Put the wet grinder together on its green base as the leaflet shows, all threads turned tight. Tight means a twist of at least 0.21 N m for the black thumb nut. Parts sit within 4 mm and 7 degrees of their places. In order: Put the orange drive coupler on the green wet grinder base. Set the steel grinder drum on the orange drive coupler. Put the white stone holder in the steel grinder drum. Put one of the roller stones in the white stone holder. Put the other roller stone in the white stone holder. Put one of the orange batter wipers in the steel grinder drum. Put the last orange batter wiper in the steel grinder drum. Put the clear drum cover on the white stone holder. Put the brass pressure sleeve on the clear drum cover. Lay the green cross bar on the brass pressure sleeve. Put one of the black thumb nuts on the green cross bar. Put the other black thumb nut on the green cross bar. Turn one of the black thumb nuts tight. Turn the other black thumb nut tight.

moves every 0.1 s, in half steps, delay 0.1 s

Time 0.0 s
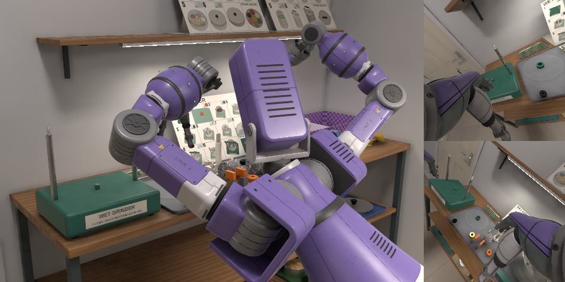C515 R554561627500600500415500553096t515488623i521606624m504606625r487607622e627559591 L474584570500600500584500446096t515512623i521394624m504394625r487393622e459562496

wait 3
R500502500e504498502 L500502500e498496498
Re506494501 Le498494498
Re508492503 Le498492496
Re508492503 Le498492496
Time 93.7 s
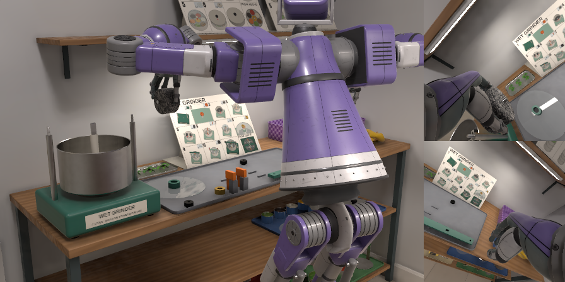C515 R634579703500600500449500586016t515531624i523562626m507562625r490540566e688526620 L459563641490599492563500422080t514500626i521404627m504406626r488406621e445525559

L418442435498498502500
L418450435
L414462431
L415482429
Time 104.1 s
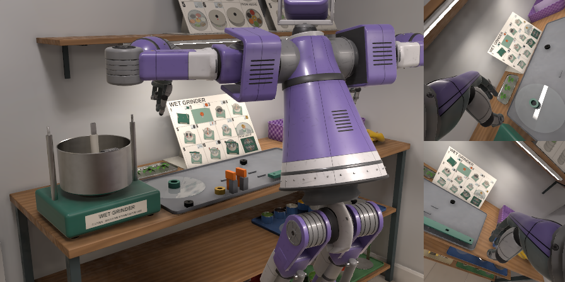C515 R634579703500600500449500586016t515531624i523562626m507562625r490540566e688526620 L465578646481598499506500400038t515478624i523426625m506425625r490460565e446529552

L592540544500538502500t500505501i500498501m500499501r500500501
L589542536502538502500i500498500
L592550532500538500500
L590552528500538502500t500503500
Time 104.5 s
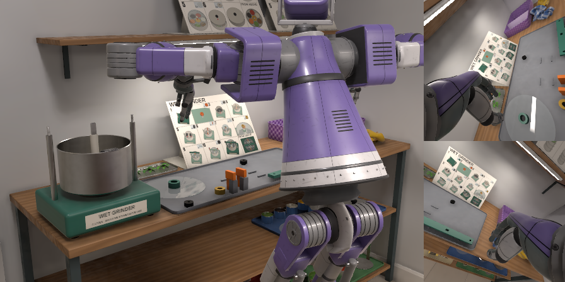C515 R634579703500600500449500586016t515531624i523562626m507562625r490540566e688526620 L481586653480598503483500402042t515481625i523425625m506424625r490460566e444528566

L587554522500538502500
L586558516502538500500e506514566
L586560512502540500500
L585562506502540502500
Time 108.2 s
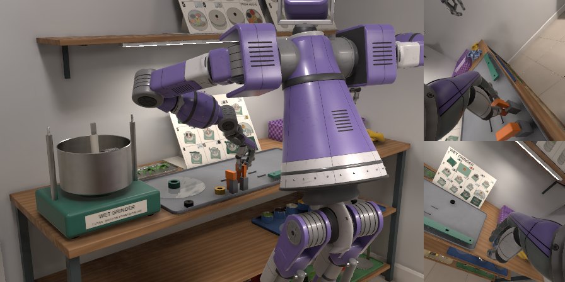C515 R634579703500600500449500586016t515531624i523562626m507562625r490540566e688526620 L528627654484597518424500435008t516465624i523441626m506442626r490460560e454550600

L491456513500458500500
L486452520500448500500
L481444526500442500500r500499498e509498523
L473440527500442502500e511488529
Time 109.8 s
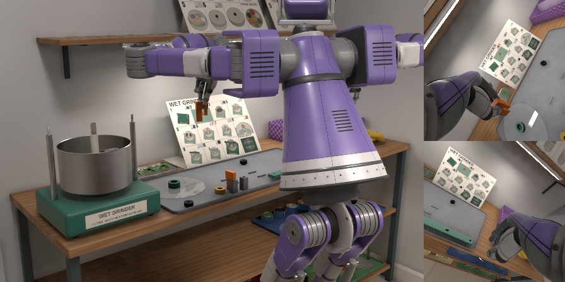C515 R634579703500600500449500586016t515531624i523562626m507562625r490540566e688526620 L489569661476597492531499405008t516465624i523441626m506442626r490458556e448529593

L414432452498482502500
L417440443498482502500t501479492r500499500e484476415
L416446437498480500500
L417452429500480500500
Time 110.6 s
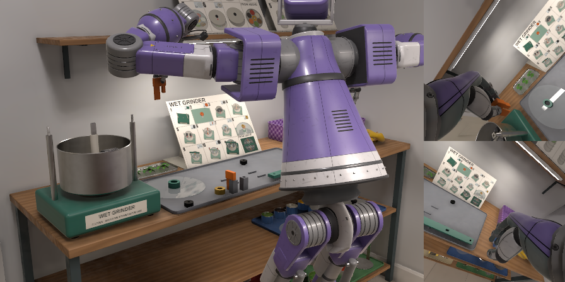C515 R634579703500600500449500586016t515531624i523562626m507562625r490540566e688526620 L455548635479597485557499418008t516465624i523441626m506442626r490457556e445525556

L425490412498464500500
L432500413498456500500
L440506420498452502500
L447512428498448502500
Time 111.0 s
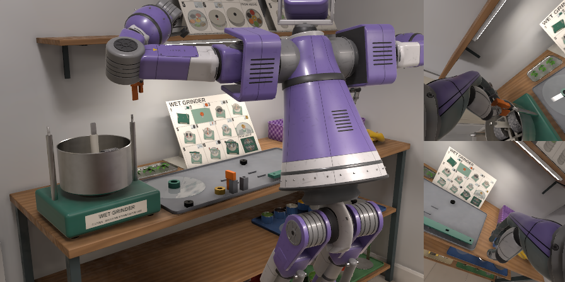C515 R634579703500600500449500586016t515531624i523562626m507562625r490540566e688526620 L440547617484597479577499436008t516465624i523441626m506442626r490457556e449527542

L452518433498444500500
L459522442500446500500
L464524448500450500500
L468528451498452500500e510494483
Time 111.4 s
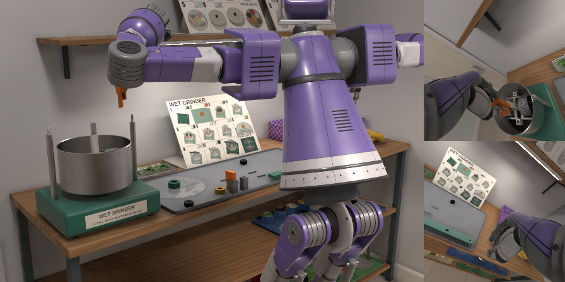C515 R634579703500600500449500586016t515531624i523562626m507562625r490540566e688526620 L431551603493597475595499469008t516465624i523441626m506442626r490457556e451528536

L468536451498448500500e510482483
L468544451498442500500e508476485
L471550455500440502500e505476493
L476554463500442500500e500480504
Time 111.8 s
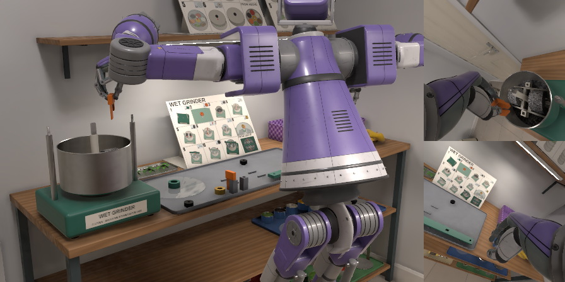C515 R634579703500600500449500586016t515531624i523562626m507562625r490540566e688526620 L425558593504596473600498507008t516465624i523441626m506442626r490457556e452524533

L480560470500442500500e496484515
L485564478498442500500e490494521
L490564485498446500500e489500523
L493564491500456500500e489504525
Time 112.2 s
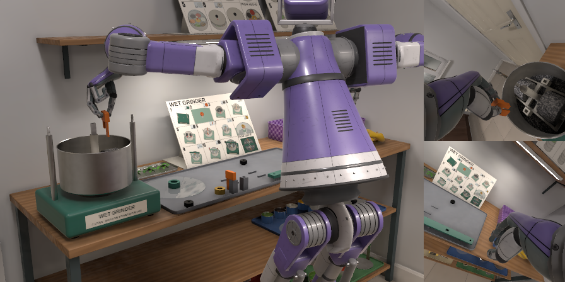C515 R634579703500600500449500586016t515531624i523562626m507562625r490540566e688526620 L422571587514596476589498546008t516465624i523441626m506442626r490457556e451522537

L498570496500472500500t500479492i499512495m499513493e492510515
L500566498500488500500e493514513
L500554500e496512504
L500534500
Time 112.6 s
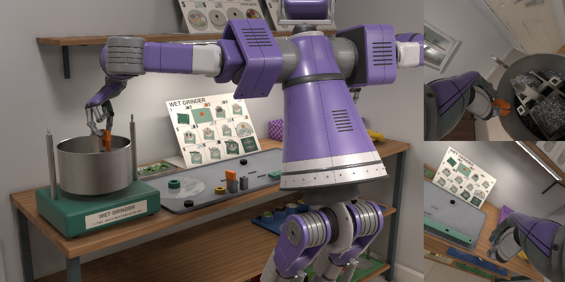C515 R634579703500600500449500586016t515531624i523562626m507562625r490540566e688526620 L422584587518596479579498561008t515466624i524442625m506443626r490457556e449524540

L500514500i498509497
hold
hold
L502510498
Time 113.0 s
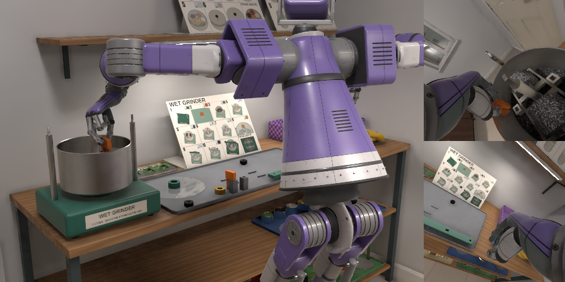C515 R634579703500600500449500586016t515531624i523562626m507562625r490540566e688526620 L422587587518596479579498561008t515466624i524442625m506443626r490457556e449525540

L502524496500498500500
L502540496
L502546498
L500542498t502478492i498510496
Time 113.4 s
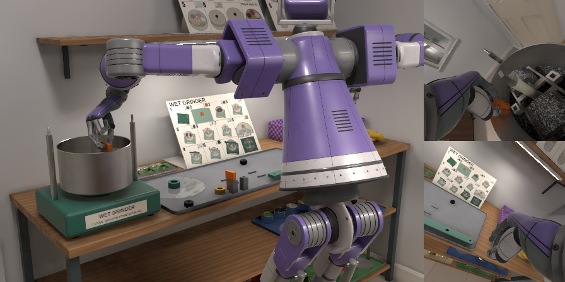C515 R634579703500600500449500586016t515531624i523562626m507562625r490540566e688526620 L422593586518596479579498562008t515466624i524442625m506443626r490457556e449526541

L500530500
L500522500
L500518500
L500510500
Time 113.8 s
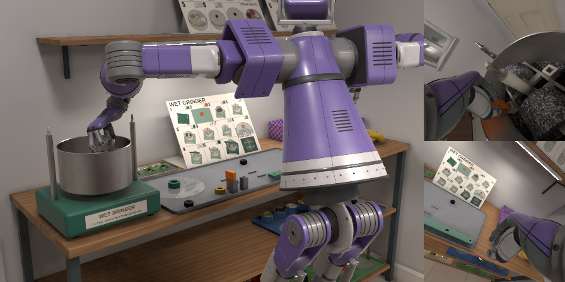C515 R634579703500600500449500586016t515531624i523562626m507562625r490540566e688526620 L422599586518596479579498562008t515466624i524442625m506443626r490457556e449528542

hold
hold
L500508500
L500518500
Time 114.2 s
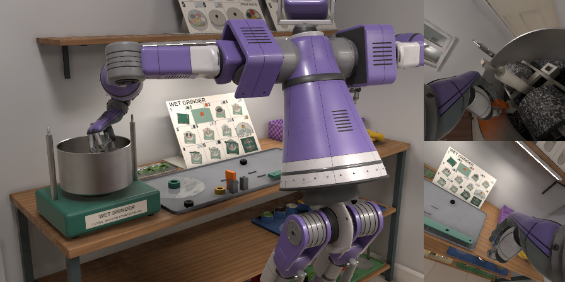C515 R634579703500600500449500586016t515531624i523562626m507562625r490540566e688526620 L422600586518596479579498562008t515466624i524442625m506443626r490457556e448528542

L500524500
L500522500
hold
L500504500
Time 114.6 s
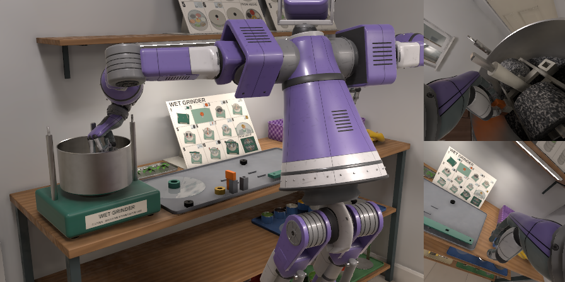C515 R634579703500600500449500586016t515531624i523562626m507562625r490540566e688526620 L422605586518596479579498562008t515466624i524442625m506443626r490457556e448529543

hold
hold
L500500500t501488496i499505498m500506497
Lt501500500i500500501m500501500
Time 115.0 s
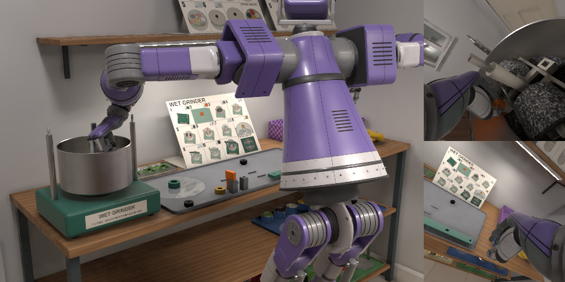C515 R634579703500600500449500586016t515531624i523562626m507562625r490540566e688526620 L422605586518596479579498562009t515466624i524442625m507442626r490457556e448529543

L500498500t500501500i500499500m500499500
L500494500t500501500i500498500m500499500
L500484500t500501499i500498499m500498499
L500470500t500502500i500497500m500497500
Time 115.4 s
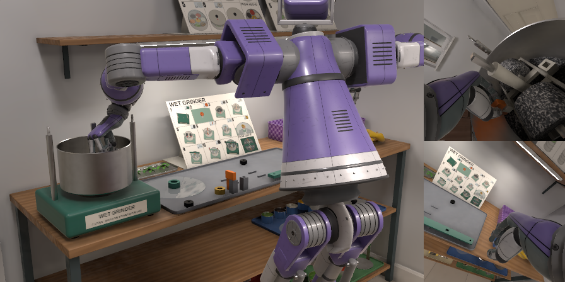C515 R634579703500600500449500586016t515531624i523562626m507562625r490540566e688526620 L422603586518596479579498562013t515468625i524440625m507441626r490457556e448529543

L500440500500506500500t500508500i500492500m500490500r500501504
L500412502500514500500t500512500i500487500m500486500r500503506
L505390509500528500500t500512500i500487500m500486499r500503507
L510388517500540500500r500501505
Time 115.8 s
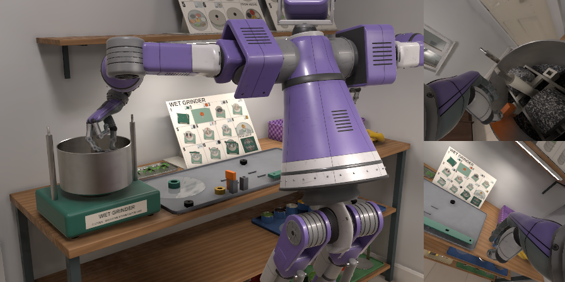C515 R634579703500600500449500586016t515531624i523562626m507562625r490540566e688526620 L422587587516596478584498553036t515479624i524428625m507428626r490460561e450522539

L513388529500548500500m500497500r500500504
L519392540500552500500e507492487
L529404557500554500500r500500502
L534420567500554500500
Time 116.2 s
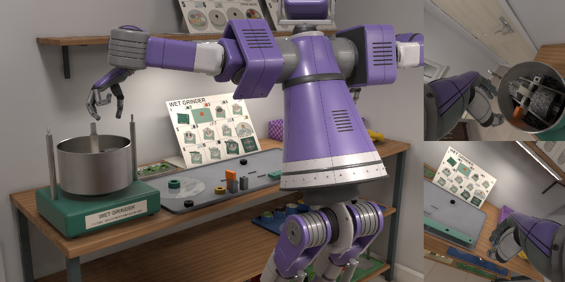C515 R634579703500600500449500586016t515531624i523562626m507562625r490540566e688526620 L426565594506596474598499520043t515482624i524425625m507424625r490460565e451520537

L531446563500544500500e485514530
L526470549500532500500e488506532
L523486540500524498500e491500525
L518486536502520500500e493498523
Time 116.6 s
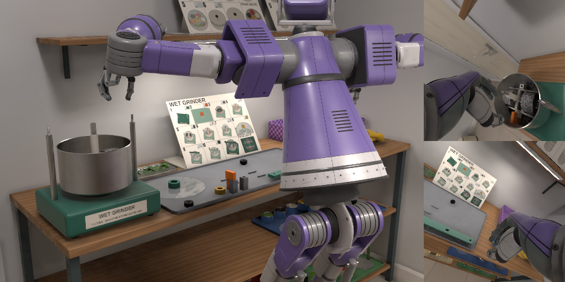C515 R634579703500600500449500586016t515531624i523562626m507562625r490540566e688526620 L431556605499596473600500495043t515483624i524425625m507424625r490460566e449522542

L520492538500520498500e496478517
L530486555502530500500e506426519
L550492581502546500500
L566500597502556500500
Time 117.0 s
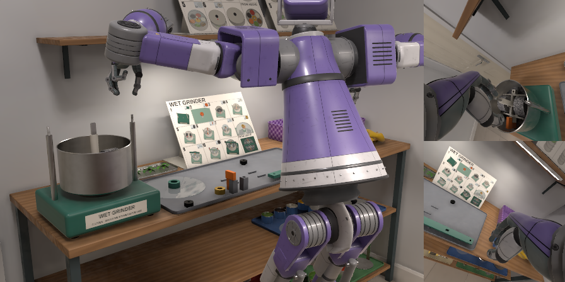C515 R634579703500600500449500586016t515531624i523562626m507562625r490540566e688526620 L439555619492596474595499468043t515483624i524425625m507424625r490460566e450509548

L570514599502560500500
L571524592502560498500e506460556
L573532588504560498500e502476556
L572538580504558498500
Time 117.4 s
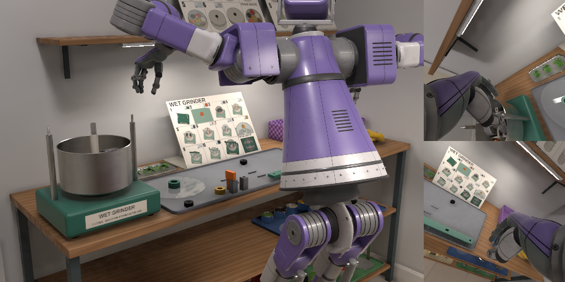C515 R634579703500600500449500586016t515531624i523562626m507562625r490540566e688526620 L451559635484596478577499436043t515483624i524424625m507424625r490460566e452498560

L573542578504558500500
L575550572504558500500
L578556565504560498500
L579558555502558498500
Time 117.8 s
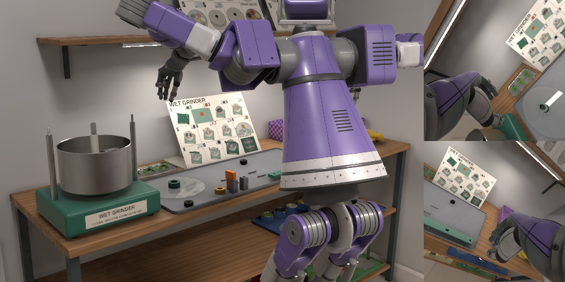C515 R634579703500600500449500586016t515531624i523562626m507562625r490540566e688526620 L467569651477596488545499411043t515483624i524424625m507424625r490460566e453494573

L580562549502558498500
L581568543502560498500
L584574533504560498500
L583576521502560498500
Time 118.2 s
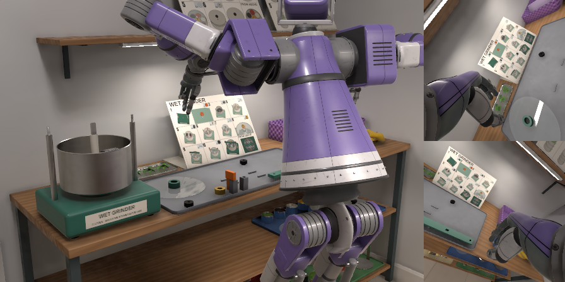C515 R634579703500600500449500586016t515531624i523562626m507562625r490540566e688526620 L484582660475597498505499400043t515483624i524424625m507424625r490460566e454497587

L584578508502560498500
L580578495502558498500
L578580481502558498500
L571578468502558500500
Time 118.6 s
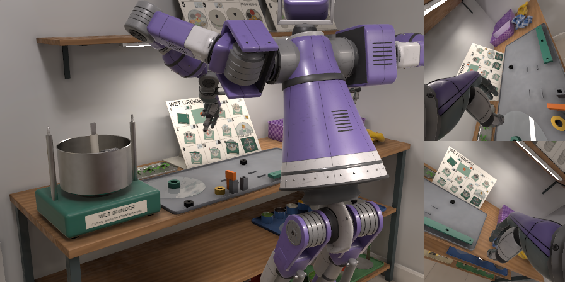C515 R634579703500600500449500586016t515531624i523562626m507562625r490540566e688526620 L501599660477597508464499407043t515483624i524424625m507424625r490460566e454507598

L567578456502558500500
L560574447502556498500
L552566444500552498500
L538552449500542500500
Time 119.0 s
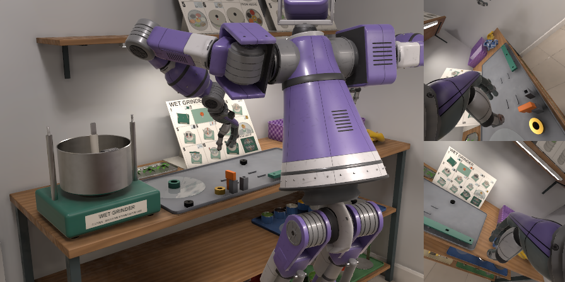C515 R634579703500600500449500586016t515531624i523562626m507562625r490540566e688526620 L514613651482597516431500427043t515483624i524424625m507424625r490460566e452519602

L526536463500528500500e501524508
L512518481500514500500
L503508494500506498500
hold
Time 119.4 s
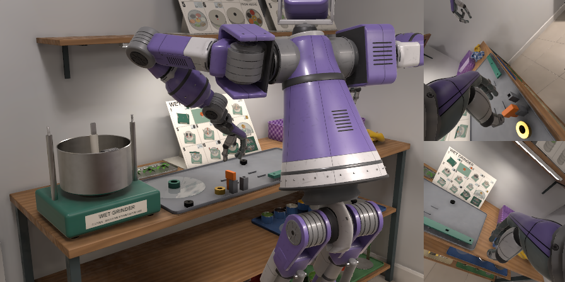C515 R634579703500600500449500586016t515531624i523562626m507562625r490540566e688526620 L518618646485597519422500438043t515483624i524424625m507424625r490460566e452522603

L498500500500500500500
hold
Lt500498500i500501500m500502500
L500512500t500494500i500505500m500505500
L500528500m500505500
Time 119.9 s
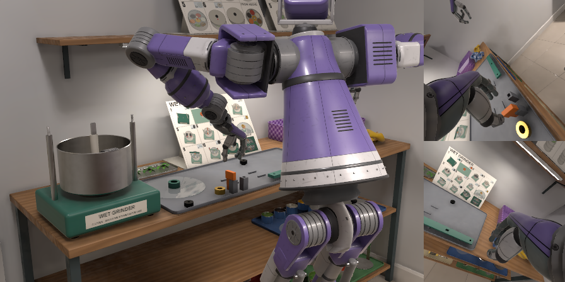C515 R634579703500600500449500586016t515531624i523562626m507562625r490540566e688526620 L518619646485597519422500438040t515481625i524426625m507426625r490460566e452523603

L500548500t500495500i500505500m500505500
L500562500t500496500i500505500m500505500e504550514
L500560500t500496500i500505500m500505500e511540523
L500546500t500496500i500505500m500506500e518518532
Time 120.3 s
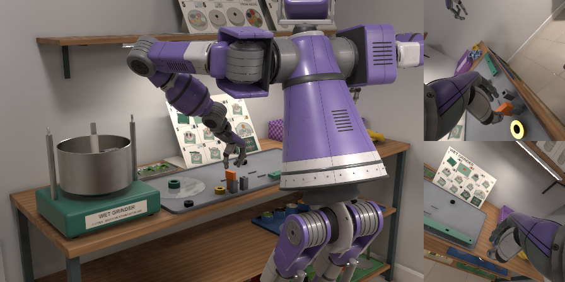C515 R634579703500600500449500586016t515531624i523562626m507562625r490540566e688526620 L518629646485597519422500438029t515476625i524432625m507432626r490460566e454532606

L498524502t500495500i500505500m500506500e513502523
Lt500495500i500505500m500506500
Lt500495500i500505500m500506500
Lt500495500i500505500m500506500
